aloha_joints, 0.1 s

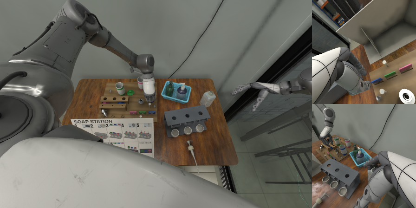R joints 41 53 -37 85 105 -72 -11, 618 -262 300, -47 33 -82, 67 73 -10, 104, tips 9 -10 133, 25 112 135, 6 113 135, -11 113 131. L joints 78 48 -126 76 -35 55 37, 525 241 181, 9 1 -100, 86 50 9, 8, tips 16 -34 134, 17 -68 135, 7 -47 80, -11 -44 71. Torso joints 914. Base. Head 22 58. Camera 121 25 848, 49 20 -85, 37 -93 0
[1.367, 0.841, -2.195, 1.327, -0.607, 0.962, 0.645, 0.07, 0.016, -0.034, 0.134, 0.017, -0.068, 0.135, 0.007, -0.047, 0.080, -0.011, -0.044, 0.071, 0.722, 0.932, -0.653, 1.477, 1.835, -1.251, -0.193, 1.00, 0.009, -0.010, 0.133, 0.025, 0.112, 0.135, 0.006, 0.113, 0.135, -0.011, 0.113, 0.131, 0.914, 0.000, 0.000, 0.000, 0.382, 1.014]

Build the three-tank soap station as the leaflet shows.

[1.320, 0.817, -2.200, 1.281, -0.641, 1.064, 0.550, 0.07, 0.015, -0.033, 0.134, 0.017, -0.067, 0.135, 0.006, -0.048, 0.080, -0.011, -0.044, 0.071, 0.723, 0.932, -0.653, 1.477, 1.836, -1.251, -0.193, 1.00, 0.009, -0.010, 0.133, 0.025, 0.112, 0.135, 0.007, 0.113, 0.135, -0.011, 0.113, 0.131, 0.913, 0.000, 0.000, 0.000, 0.381, 1.014]
